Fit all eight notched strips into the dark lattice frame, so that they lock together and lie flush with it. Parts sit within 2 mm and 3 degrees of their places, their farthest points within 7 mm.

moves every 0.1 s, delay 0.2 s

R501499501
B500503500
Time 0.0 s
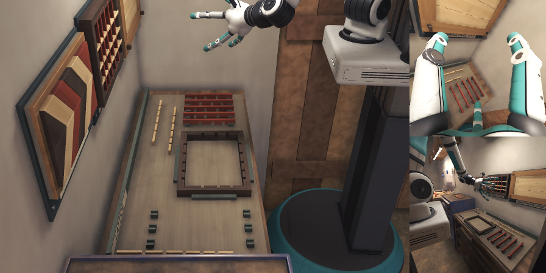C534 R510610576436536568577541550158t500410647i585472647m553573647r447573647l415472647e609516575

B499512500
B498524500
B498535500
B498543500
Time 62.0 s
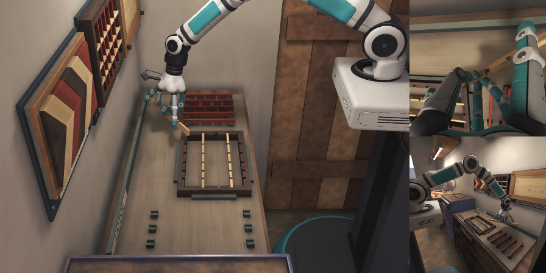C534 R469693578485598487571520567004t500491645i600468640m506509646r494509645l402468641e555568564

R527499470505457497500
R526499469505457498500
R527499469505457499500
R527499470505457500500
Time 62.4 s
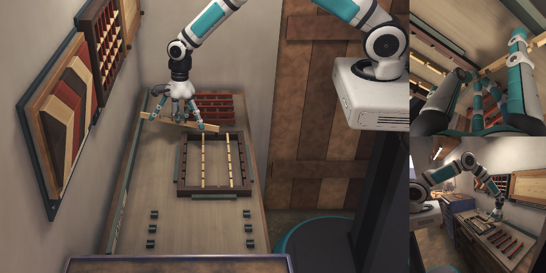C534 R480693565498599489516511598004t500491645i594469644m506509646r494509645l406470644e556562557

R526499470504457500500
R527499470504457501500
R527499470503457502500
R527499470502457501500
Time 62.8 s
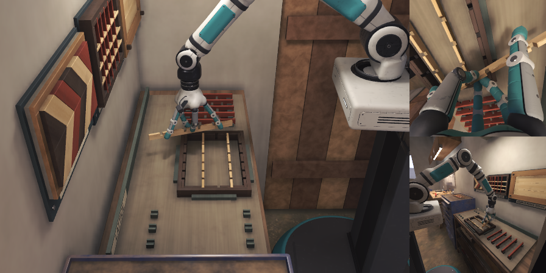C534 R491694552502600496454504589004t500491645i594469644m506509646r494509645l406470644e560556548

R526499470501457501500
R526499471500457501500
R526500472500459501500
R523505476500464501500
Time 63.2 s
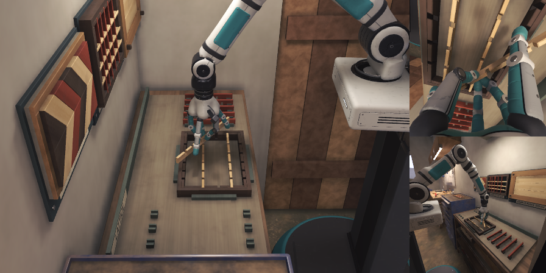C534 R502693539500600500410501543004t500491645i594469644m506509646r494509645l406470644e564550541

R518510481500472500500
R511512489500483500500
R506511495500492500500t500524482m485479481l500500499
R503506499
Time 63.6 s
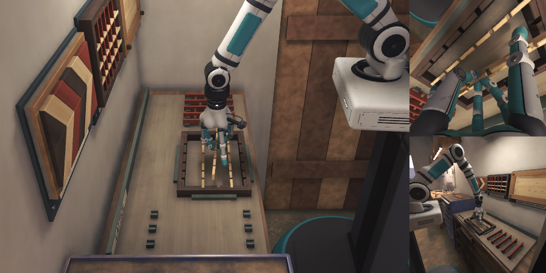C534 R510697530500600500400500503004t500491645i594469644m506509646r494509645l406470644e565549536

R501501501
Rl503501501
R501499501
Ri506498496l492497494
Rl487496491
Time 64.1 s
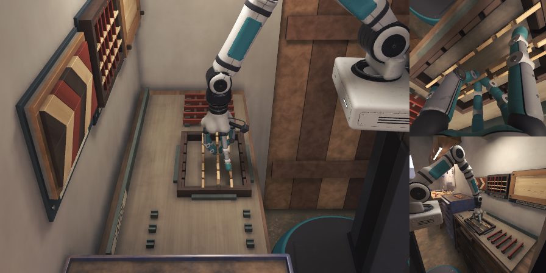C534 R510699530500600500400500500004t500491645i594469644m506509645r494509645l409470644e564550536

R501499501i506498496l485495491
Ri506498496l486495489
Ri506498496l490497492
Ri506498495
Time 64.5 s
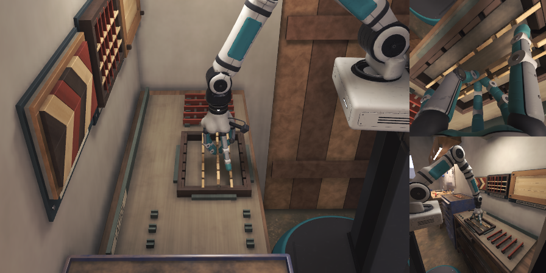C534 R510699530500600500400500501004t500491645i598468641m506509645r494509645l394465634e564550536

Ri506498495
Ri506498495
hold
hold
R501503501500499498500
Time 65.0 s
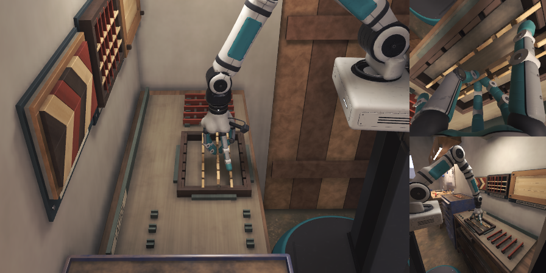C534 R510699530500600500400500501004t500491645i602467638m506509645r494509645l388464629e564550536

R500506502500499496500
R500507502
R500505501500500499500
R501504501
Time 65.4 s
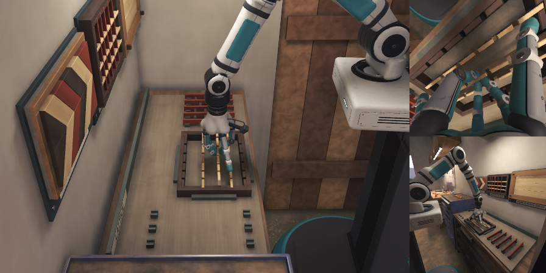C534 R510701530503600500400503500004t500491645i604466637m506509645r494509645l388464629e562553536

R501504501
hold
R501500500
hold
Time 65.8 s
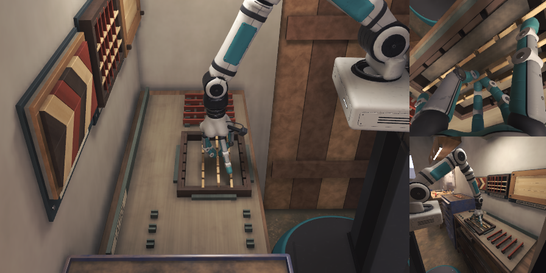C534 R510703530504600500400504500004t500491645i604466637m506509645r494509645l388464629e561554536

hold
R501504501t500519487i504499496m488484486r511484487
R501510501t500507496i502499499m496494496r503494496
R501510501t500499500i501500500m501500500r499500500
